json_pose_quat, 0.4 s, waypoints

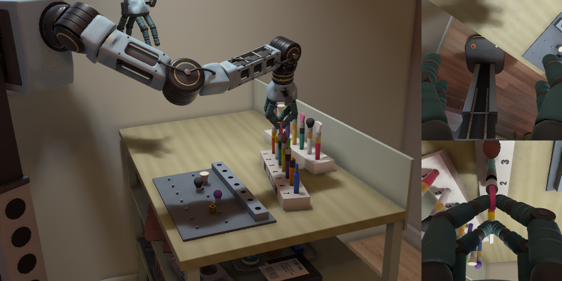R 520 -518 167, 17 17 -97, -70 72 0, 0, tips 18 -7 129, 19 9 130, -19 4 130, -19 -5 130. L 405 -69 390, 0 0 -100, 0 -100 0, 112, tips 19 66 131, 19 -66 131, -19 -66 131, -19 66 131. Base. Camera -635 -1209 610, 72 60 -35, 62 -78 -5
{"right": {"position": [0.520, -0.518, 0.167], "rotation": [0.112, -0.372, 0.920, 0.046], "gripper": 0.000, "thumb": [0.018, -0.007, 0.129], "index": [0.019, 0.009, 0.130], "middle": [-0.019, 0.004, 0.130], "ring": [-0.019, -0.005, 0.130]}, "left": {"position": [0.405, -0.069, 0.390], "rotation": [0.000, -1.000, 0.000, 0.001], "gripper": 0.112, "thumb": [0.019, 0.066, 0.131], "index": [0.019, -0.066, 0.131], "middle": [-0.019, -0.066, 0.131], "ring": [-0.019, 0.066, 0.131]}, "base": [0.000, 0.000, 0.000]}

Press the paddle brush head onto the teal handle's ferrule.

{"right": {"position": [0.522, -0.521, 0.159], "rotation": [0.112, -0.372, 0.920, 0.047], "thumb": [0.018, 0.022, 0.109], "index": [0.019, -0.035, 0.090], "middle": [-0.019, -0.036, 0.089], "ring": [-0.019, 0.036, 0.090]}, "left": {"position": [0.406, -0.070, 0.390], "rotation": [0.001, -1.000, 0.000, 0.001]}}
